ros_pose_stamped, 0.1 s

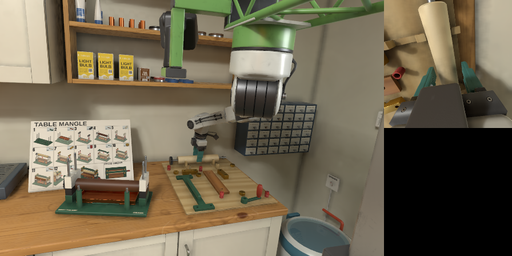R 1022 -64 952, 21 2 -98, 98 6 21, 59. Base. Camera -210 300 1423, 94 -25 -23, -24 -97 6
pose: {position: {x: 1.0217, y: -0.0645, z: 0.9517}, orientation: {x: 0.681, y: 0.725, z: 0.077, w: 0.071}}
gripper: {position: 0.0592}
base: {forward: 0.0000, left: 0.0000, turn_left: 0.000}

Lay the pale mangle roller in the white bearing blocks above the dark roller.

pose: {position: {x: 1.0215, y: -0.0652, z: 0.9389}, orientation: {x: 0.681, y: 0.724, z: 0.077, w: 0.072}}
base: {forward: 0.0000, left: -0.0001, turn_left: 0.000}
